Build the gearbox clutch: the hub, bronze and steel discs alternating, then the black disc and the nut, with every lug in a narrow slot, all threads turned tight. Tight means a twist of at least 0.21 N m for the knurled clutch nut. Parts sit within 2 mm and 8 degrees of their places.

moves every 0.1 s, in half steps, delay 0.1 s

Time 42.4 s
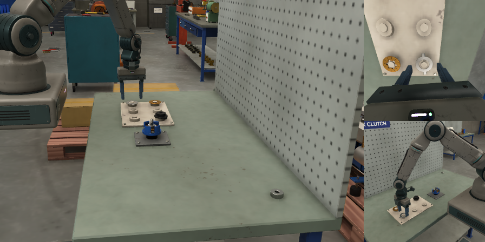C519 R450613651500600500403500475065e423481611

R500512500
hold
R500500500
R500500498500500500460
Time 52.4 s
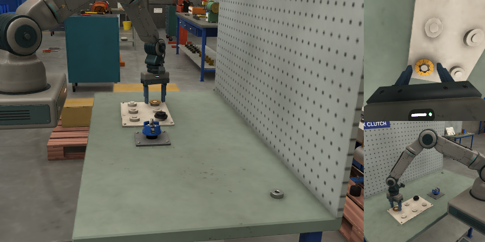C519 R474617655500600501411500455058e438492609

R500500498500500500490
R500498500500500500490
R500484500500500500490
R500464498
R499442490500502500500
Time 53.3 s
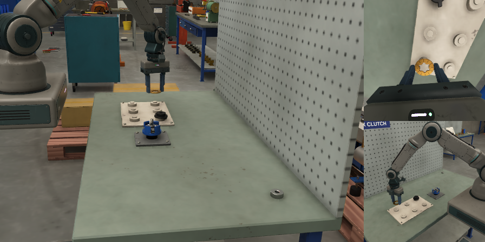C519 R474603652500600501410500457050e434482604

R503488416500508500500
R503496400500508500500
R502498390500510500500
R502500386500510500500
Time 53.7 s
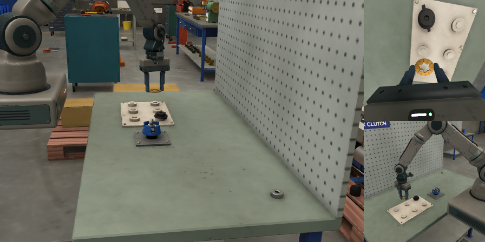C519 R475600632500600500407500463050e435472592

R502500384500510502500
R502500384498510502500
R502500384498510500500
R502500386500510500500
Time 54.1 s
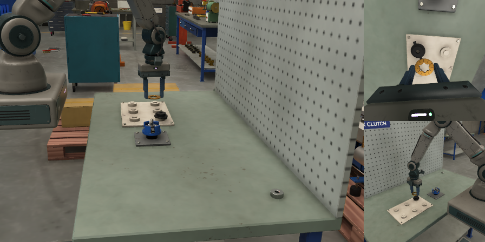C519 R476600611500600500405500469050e437467582

R502500386500512500500
R502500384500512500500
R500500386498510500500
R502500388498508500500e507490444
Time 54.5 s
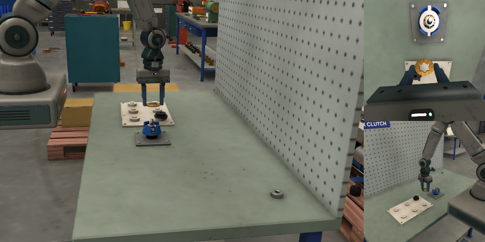C519 R476600587500600501403500477050e439463569

R502502396500508500500e507494446
R501514416500506500500
R501524440500504500500
R500528470
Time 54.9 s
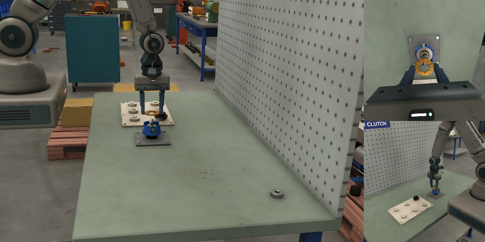C519 R477601566500600501402500482050e441462557

R499524490
R500514500
hold
hold
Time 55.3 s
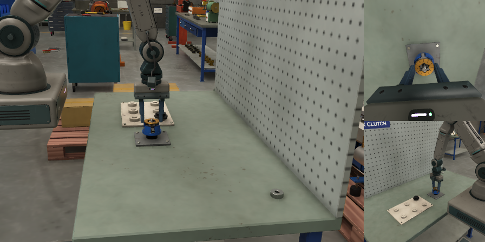C519 R477606562500600500401500483050e445465555

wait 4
R500502500
R502506500
R502510500
R502510498
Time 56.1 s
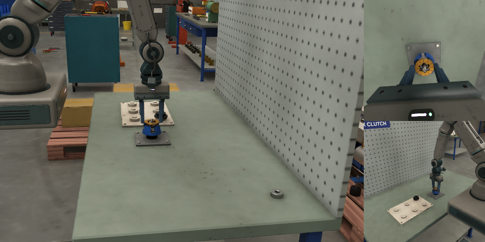C519 R477607562500600500401500483050e446466555

R500510498
R500510500
R500512500
R500512500
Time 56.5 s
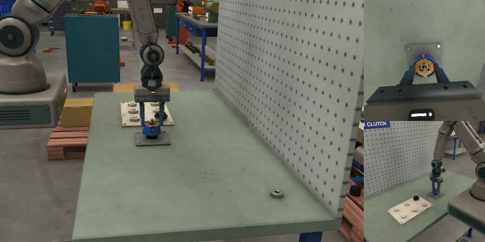C519 R477609562500600500401500483050e447467556

R500508500
hold
R500504500498500500500
hold
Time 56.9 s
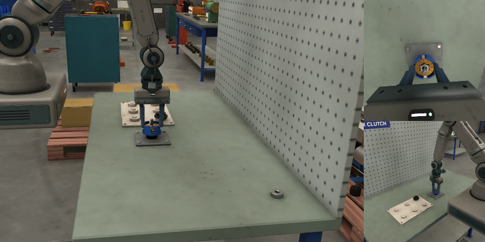C519 R477610562500600500401500483050e448468556

hold
hold
R500502500500500500510
R500500500
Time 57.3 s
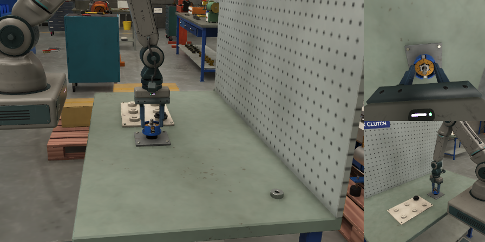C519 R477610562500600500401500483050e448468557

hold
R498496500
R500482500
R500466502
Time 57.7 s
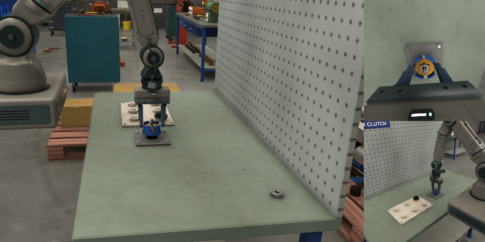C519 R477610562500600500401500483060e448468557

R501456516500496500503
R504456536500492500506
R510468570500484500500
R513484595500476500500
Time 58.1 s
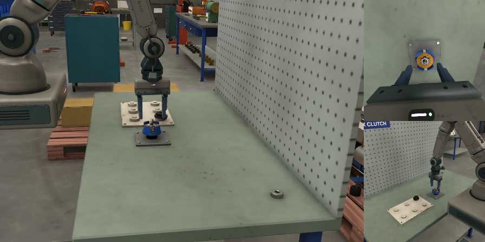C519 R478602565500600500402500480066e442463557

R514496611500470502500
R516502615500470502500
R516506613500470500500
R514512607500472498500
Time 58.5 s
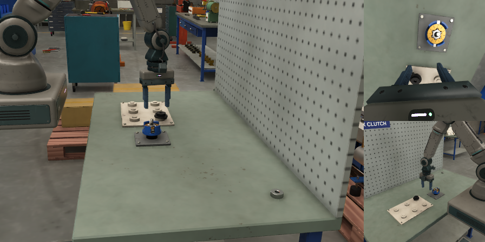C519 R480600587499600500408499462066e441465568

R511520590502476500500
R508526568502482500500
R506528538500490500500e512528531
R503524518e507520524
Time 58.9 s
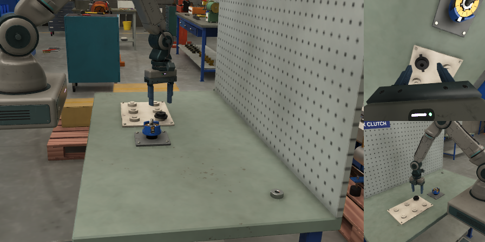C519 R482605607500600500416499445066e444473579

R500514504
hold
R500500500
hold
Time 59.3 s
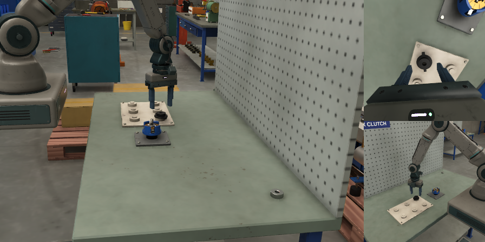C519 R483607608500600500417499445066e445474581

hold
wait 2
R500510500
R500522500
R500536500502498500500
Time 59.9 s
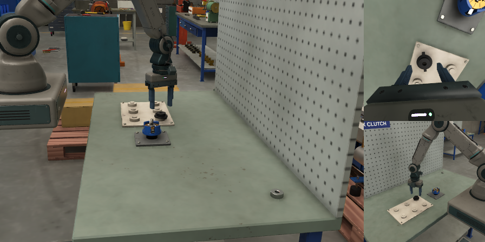C519 R483608608500600500416500445066e445474581

R500542500
R500534500
R500522500
hold
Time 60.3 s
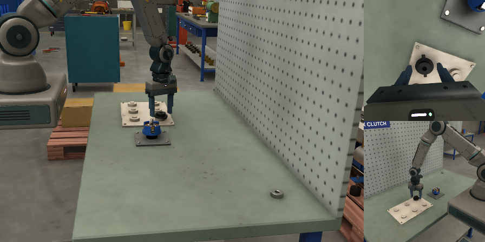C519 R483615608500600501417500444066e449480582

hold
R500500500
R500500500500500500460
R500500500500500500460
